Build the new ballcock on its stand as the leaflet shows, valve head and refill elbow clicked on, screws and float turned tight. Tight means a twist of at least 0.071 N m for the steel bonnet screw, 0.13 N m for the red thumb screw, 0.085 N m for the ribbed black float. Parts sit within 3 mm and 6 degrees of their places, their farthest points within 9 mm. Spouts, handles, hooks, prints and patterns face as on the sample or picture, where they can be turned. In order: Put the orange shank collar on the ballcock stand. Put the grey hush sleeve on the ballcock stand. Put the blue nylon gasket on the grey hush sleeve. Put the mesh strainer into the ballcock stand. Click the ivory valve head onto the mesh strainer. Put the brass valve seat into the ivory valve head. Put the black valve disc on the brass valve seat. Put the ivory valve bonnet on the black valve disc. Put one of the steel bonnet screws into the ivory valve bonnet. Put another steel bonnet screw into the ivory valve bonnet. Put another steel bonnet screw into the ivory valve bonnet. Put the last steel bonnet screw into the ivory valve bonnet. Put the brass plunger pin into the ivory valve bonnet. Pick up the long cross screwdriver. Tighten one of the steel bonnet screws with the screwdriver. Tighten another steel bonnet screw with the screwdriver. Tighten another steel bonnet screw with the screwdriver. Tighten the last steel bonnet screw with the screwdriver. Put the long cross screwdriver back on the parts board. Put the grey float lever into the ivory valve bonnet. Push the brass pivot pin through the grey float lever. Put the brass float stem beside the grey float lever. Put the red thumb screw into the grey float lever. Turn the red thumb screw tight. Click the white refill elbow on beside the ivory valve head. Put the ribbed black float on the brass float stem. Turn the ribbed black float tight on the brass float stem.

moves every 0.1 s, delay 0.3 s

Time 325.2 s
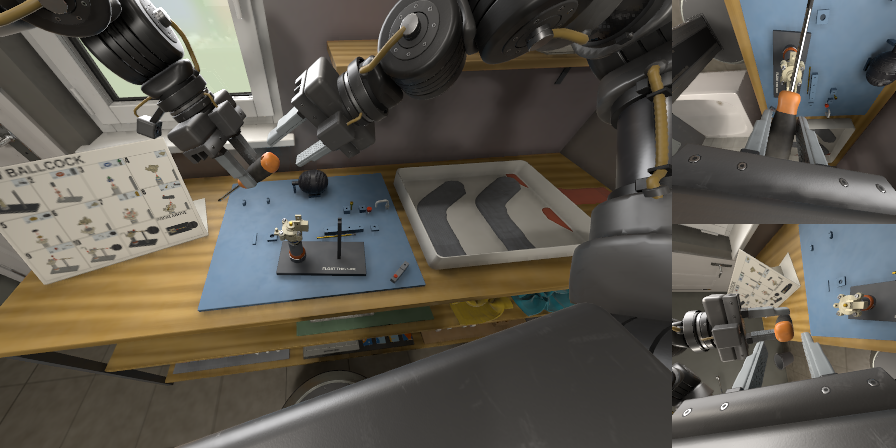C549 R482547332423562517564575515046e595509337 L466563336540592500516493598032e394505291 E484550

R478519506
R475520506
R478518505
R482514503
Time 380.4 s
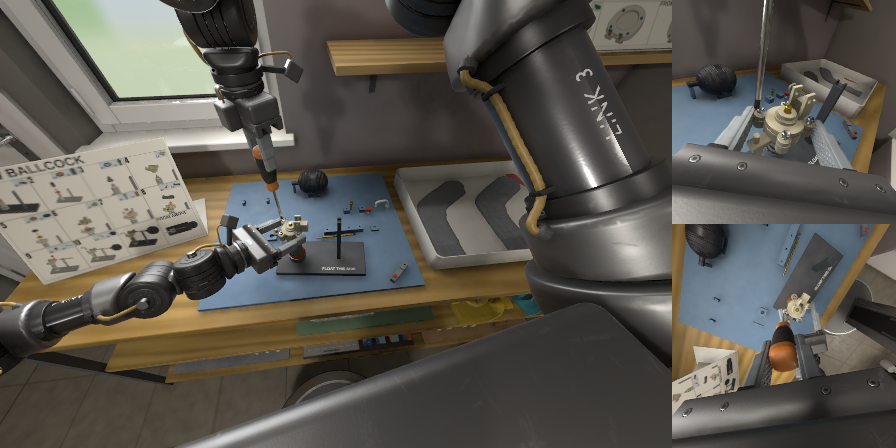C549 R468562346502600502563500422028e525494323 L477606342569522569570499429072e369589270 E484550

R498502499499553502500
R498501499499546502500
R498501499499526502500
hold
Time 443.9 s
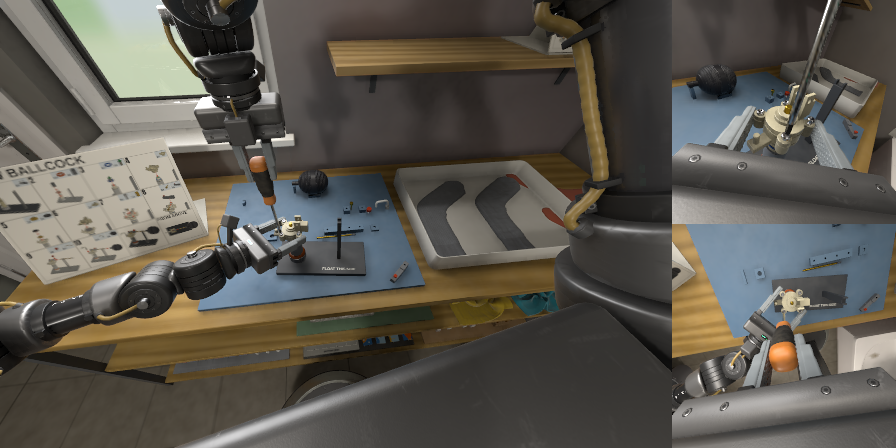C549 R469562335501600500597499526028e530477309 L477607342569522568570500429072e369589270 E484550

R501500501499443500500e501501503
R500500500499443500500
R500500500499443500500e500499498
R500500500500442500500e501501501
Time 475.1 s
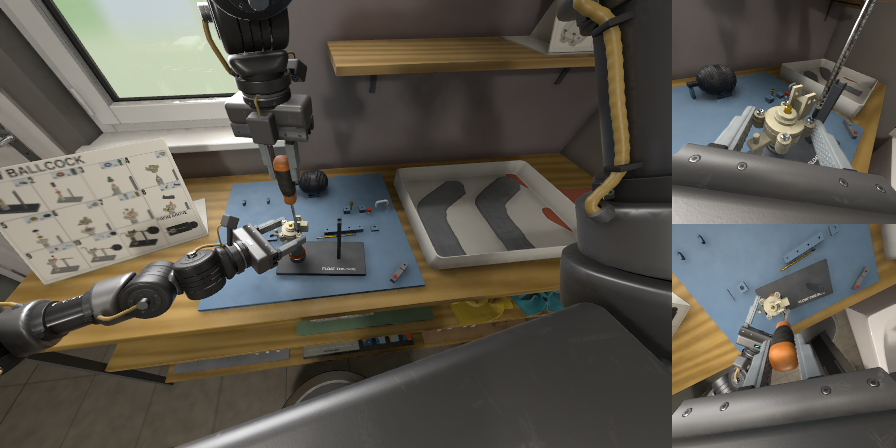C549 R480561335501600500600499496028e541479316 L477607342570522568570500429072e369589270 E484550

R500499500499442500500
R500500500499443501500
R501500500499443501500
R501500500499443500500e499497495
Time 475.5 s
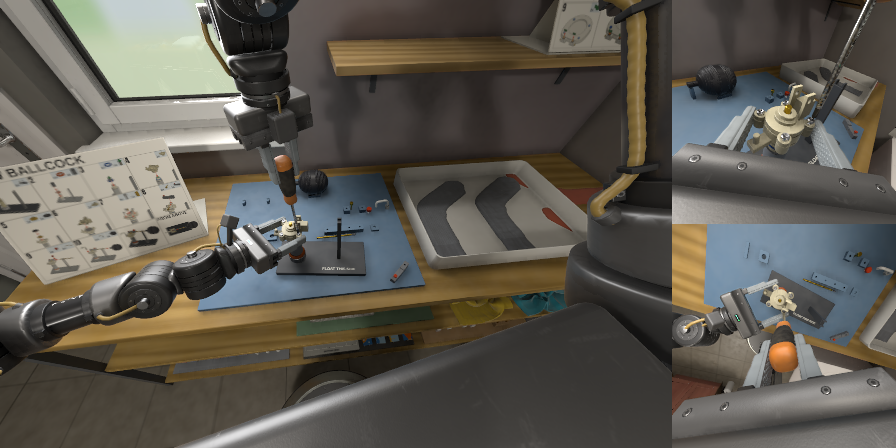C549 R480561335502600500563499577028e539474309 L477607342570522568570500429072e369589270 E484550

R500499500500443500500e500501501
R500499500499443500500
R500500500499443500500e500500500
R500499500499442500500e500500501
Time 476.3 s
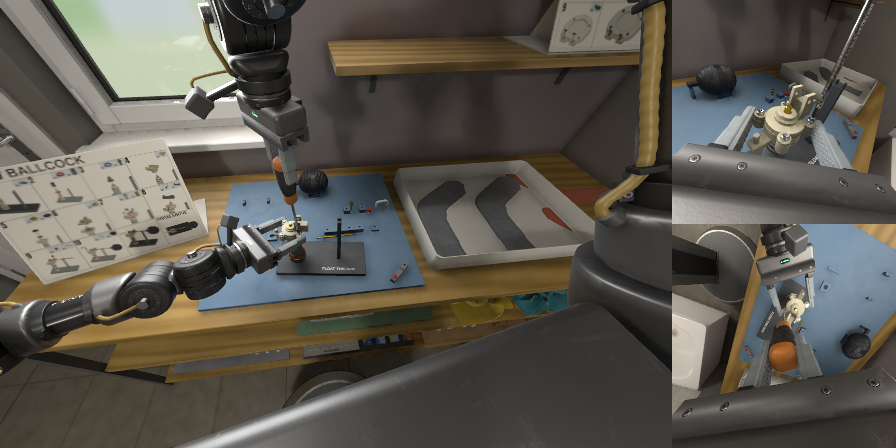C549 R480561335501600500425501566028e539473307 L477607342570522568570500429072e369589270 E484550

hold
hold
R500500500500500500500
hold
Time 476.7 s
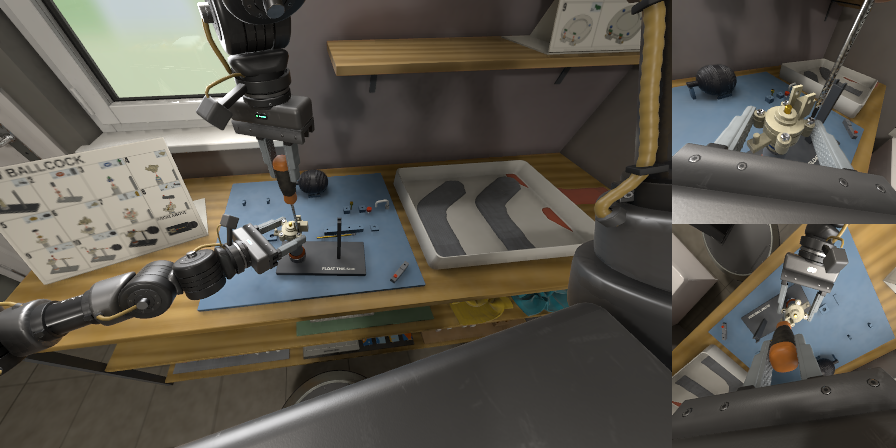C549 R480561335501600500405501531028e539473307 L477607342570522568570500429072e369589270 E484550

R500501500
R500502500500503500500
R500504500500508500500
R500504500500521500500
R500503500501537500500
R500503500501549500500
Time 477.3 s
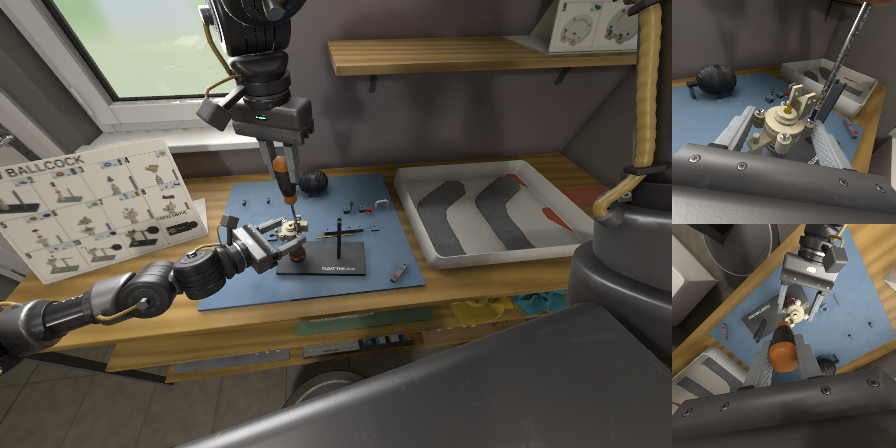C549 R480562335501600500406501533028e539473307 L477607342570522568570500429072e369589270 E484550

R500503500501554500500
R500502501500554500500
R500502501500554501500
R501502500501553501500
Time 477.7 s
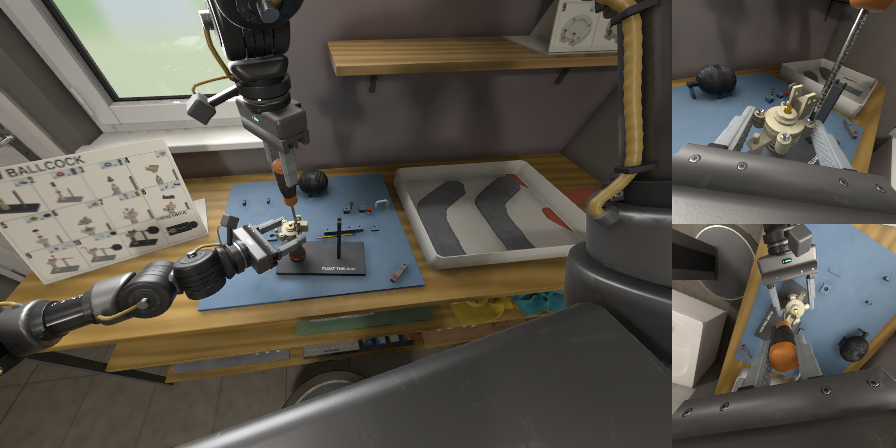C549 R480563335501600500444500583028e540476312 L477607342570522568570500429072e369589270 E484550

R500502500501554500500
R500502500501555500500
R500501500500555500500
R501502500501554500500
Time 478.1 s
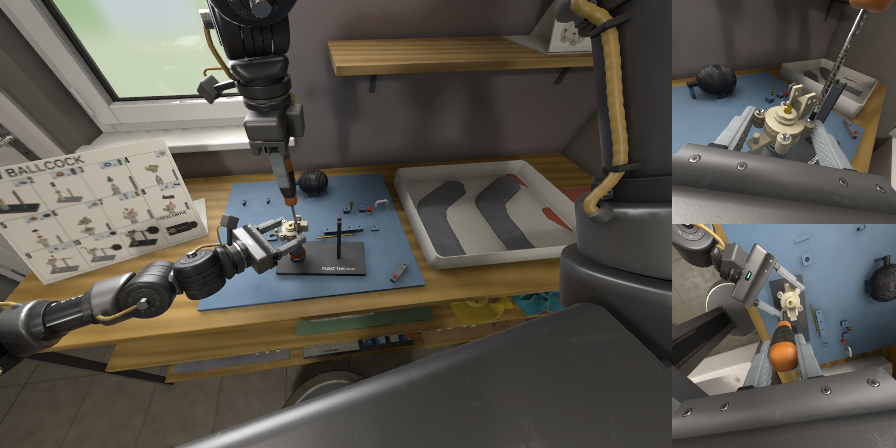C549 R480563335501600501507499600028e541479316 L477607342570522568570500429072e369589270 E484550

R501502500500554500500
R500502500501554500500
R500502500500554500500
R500502500500554500500
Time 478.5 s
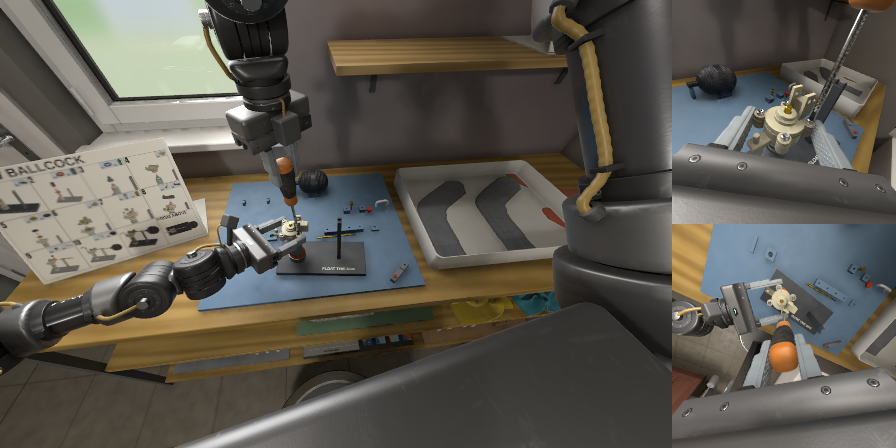C549 R480563335501600501574499567028e541483320 L477607342570522568570500429072e369589270 E484550

R500501500501554500500
R500502500501554500500
R500502500500553500500
R501502500500554500500
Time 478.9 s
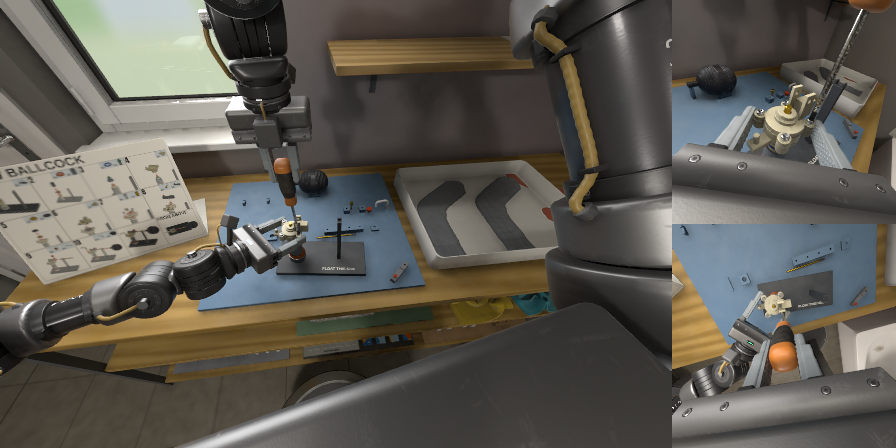C549 R480563335502600501600498496028e541487324 L477607342570522569570500429072e369589270 E484550

R501502500501554500500
R500501500501554500500
R500502500500554500500
R500502500500554500500
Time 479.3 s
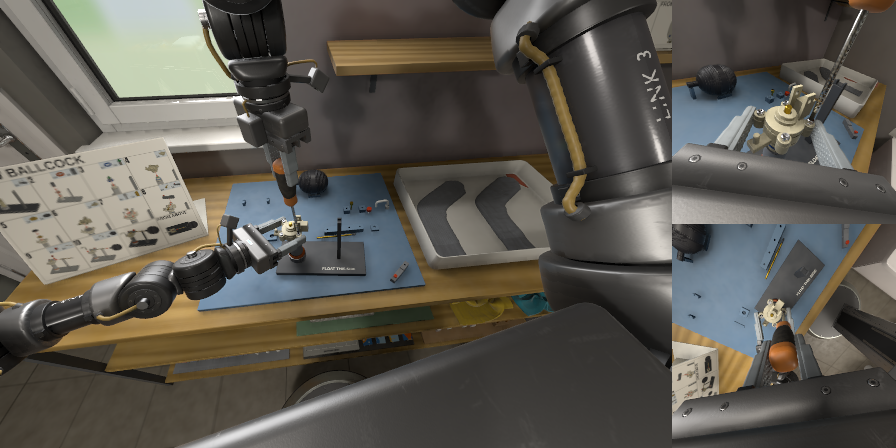C549 R480563335502600500570499428028e540491328 L477607342570522569570500429072e369589270 E484550

R500502500501553500500
R500502500501553500500
R500502500500546500500
R500502501500526500500
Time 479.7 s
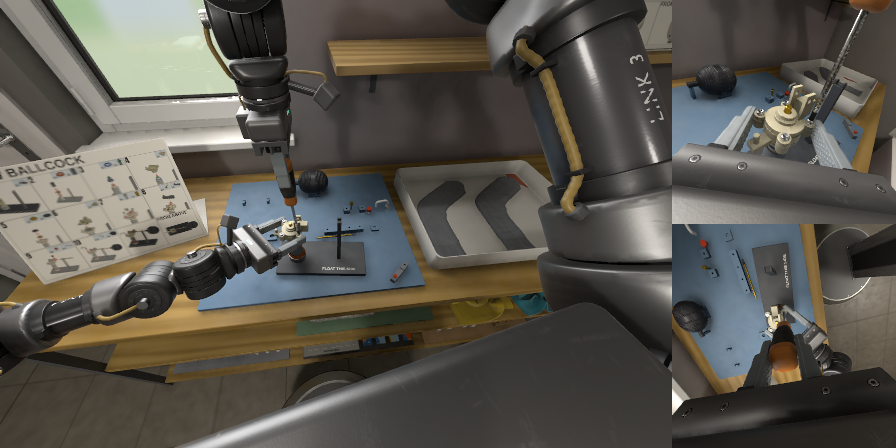C549 R480563335502600500500500400028e540492329 L477607342570522569570500429072e369589270 E484550

hold
R500502500500501500500
hold
hold
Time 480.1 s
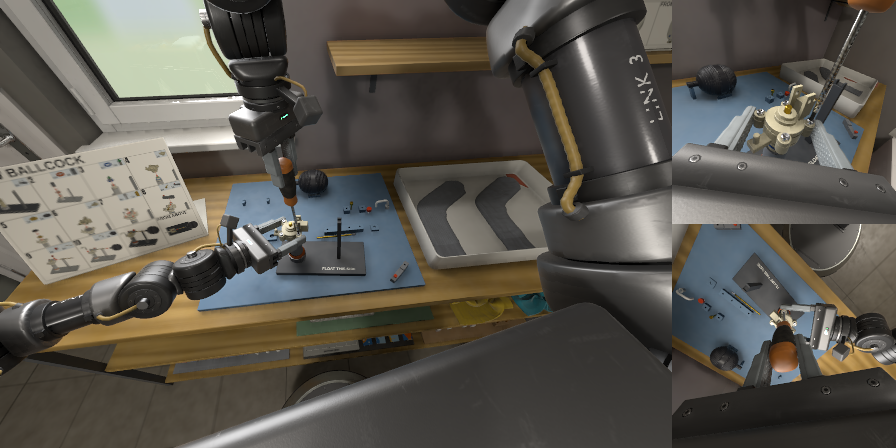C549 R480563335502600500451501413028e540492329 L477607342570522569570500429072e369589270 E484550

R500497500
R500495500500496500500e501491493
R500495500500477500500e503478481
R500498500499456500500e503471474
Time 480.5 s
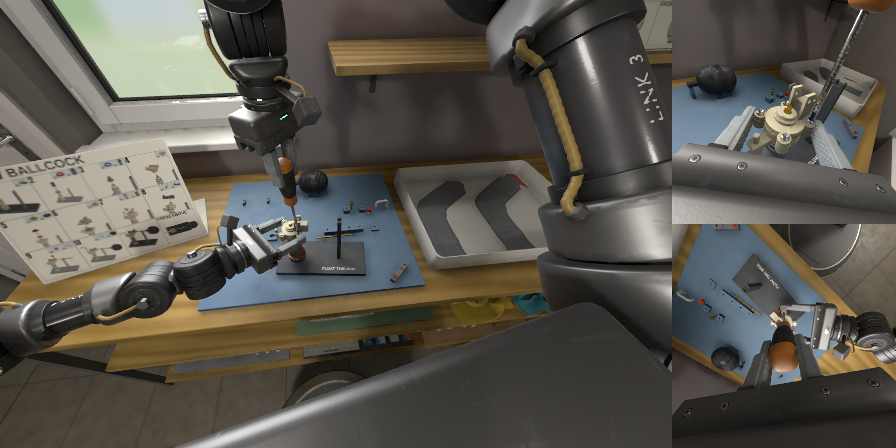C549 R480563335502600500450501413028e540492329 L477607342570522569570500429072e369589270 E484550

R501499500499445500500
R500499500499443500500
R500500500499443500500
R500500500499442500500
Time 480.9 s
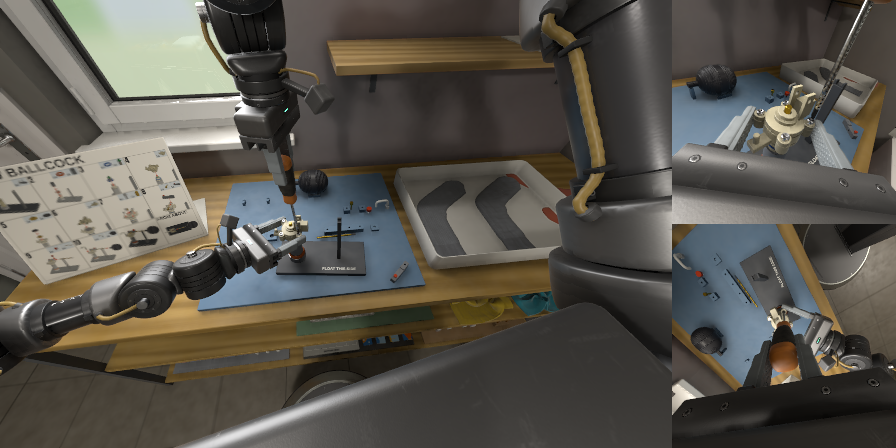C549 R480561335502600500500500400028e540483321 L477607342570522568570500429072e369589270 E484550

R500499500499442501500
R500499500500443501500
R500500500500443500500e499490487
R500500500500442500500
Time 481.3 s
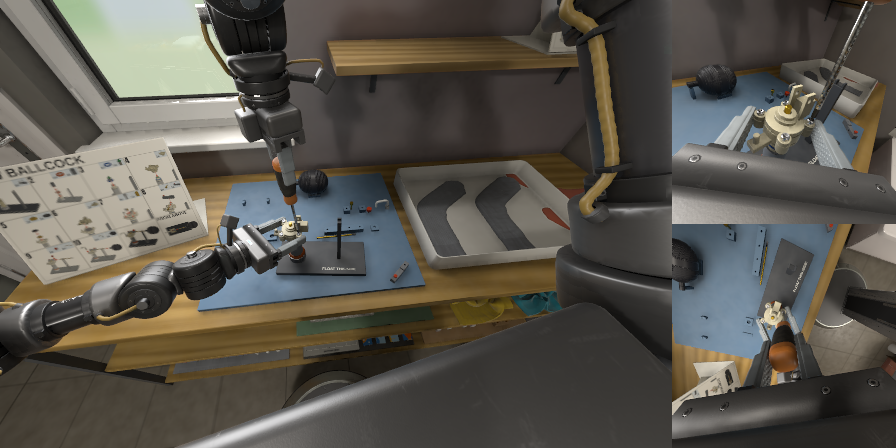C549 R480561335502600500565499424028e540481318 L477607342570522568570500429072e369589270 E484550

R500499500499442500500
R500499500499443500500
R500500500499443500500e497491486
R500500500499442500500
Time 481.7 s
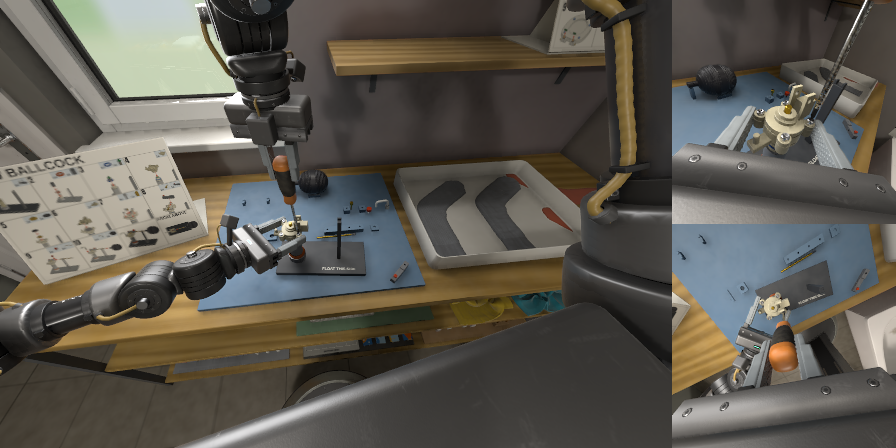C549 R480561335501600501600499496028e540477313 L477606342570522568570500429072e369589270 E484550

R500499500499443500500
R500499500499442500500e500498497
R500500500499443500500e502500502
R501500500499442500500
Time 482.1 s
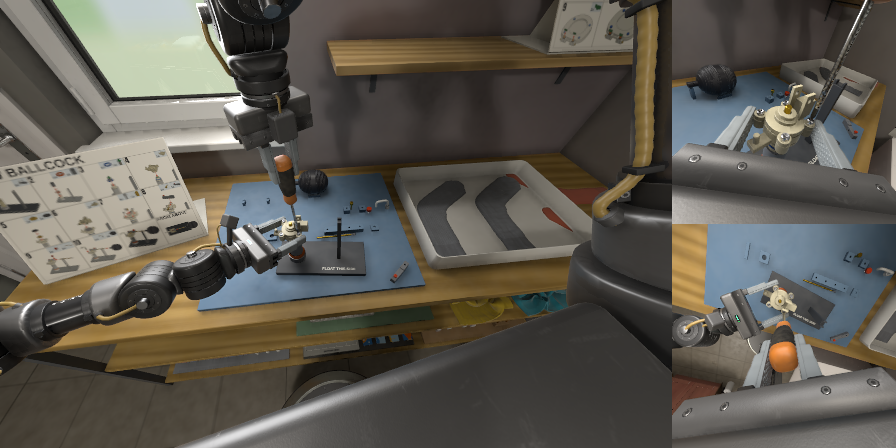C549 R480561335501600500571499571028e539474308 L477606342570522568570500429072e369589270 E484550

R501500500499443500500e501499499
R500499499499443500500e502501502
R499500500499443500500e502502503
R500500501499442500500e501501501
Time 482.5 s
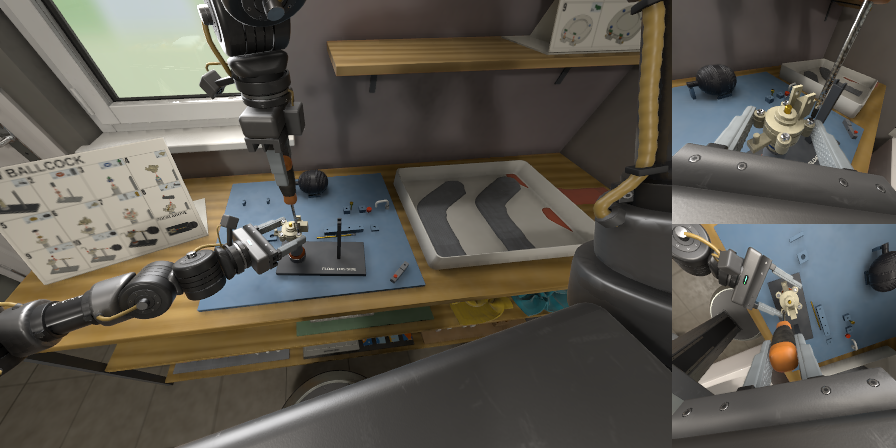C549 R480561335501600500487500599028e539473306 L477607342570522568570500429072e369589270 E484550

R500500500499443500500
R500499499499446500500e501500500
R500499499500465500500
R500500500500486500500
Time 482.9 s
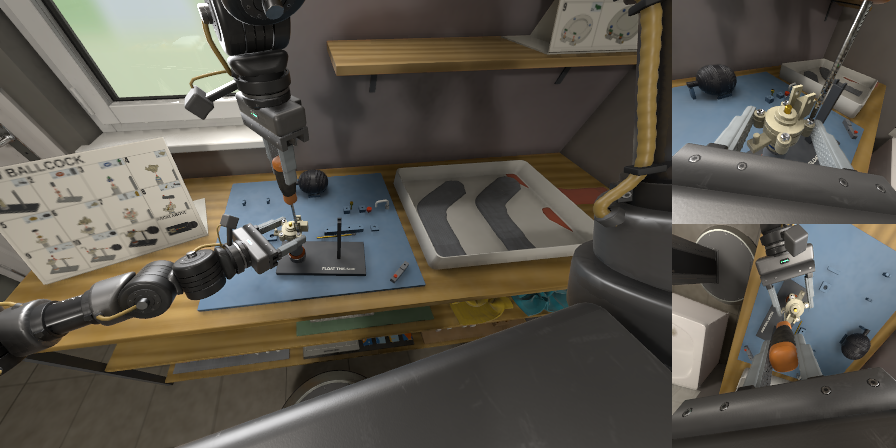C549 R480561335501600500425501566028e539473307 L477606342570522568570500429072e369589270 E484550

hold
hold
R500499500500500500500
R501500500
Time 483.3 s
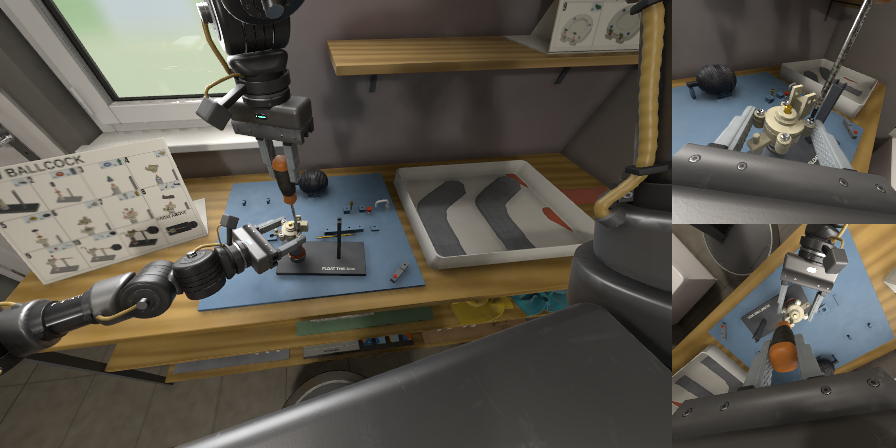C549 R480561335501600500405501530028e539473307 L477606342570522568570500429072e369589270 E484550

R501501500
R501503500500505500500
R500504500500513500500
R500503500500530500500
R501503500500544500500
R501503500500552500500
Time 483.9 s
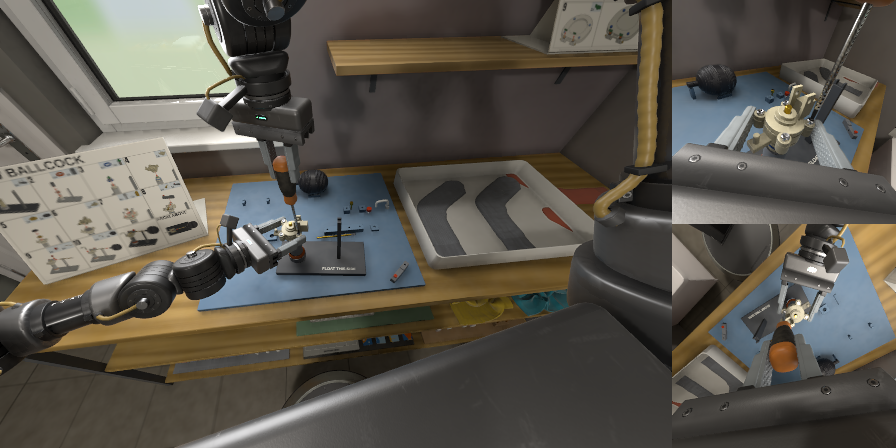C549 R480562335501600500406501535028e539474308 L477606342570522568570500429072e369589270 E484550

R501503500500553500500
R500502500500553500500
R500502500500554500500
R500502500500554500500
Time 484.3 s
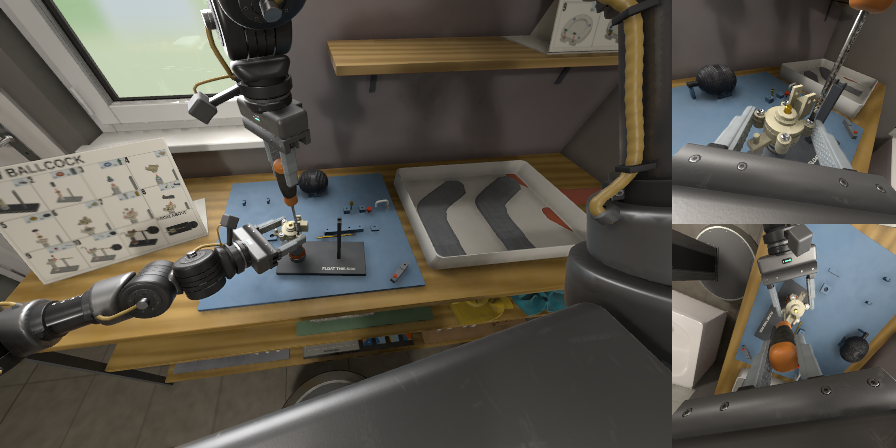C549 R480563335501600500437500577028e540476312 L477606342570522568570500429072e369589270 E484550

R500502500500554500500
R500502500500553500500
R500502500500554500500
R500501500500554500500
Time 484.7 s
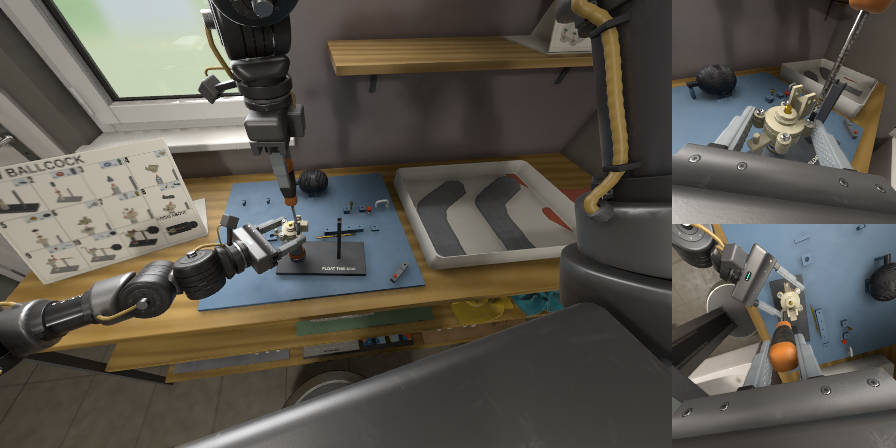C549 R480563335501600500517500599028e541481318 L477606342570522568570500429072e369589270 E484550

R500501499500554500500
R500501499500554500500
R500502500500554500500
R500502500500554500500
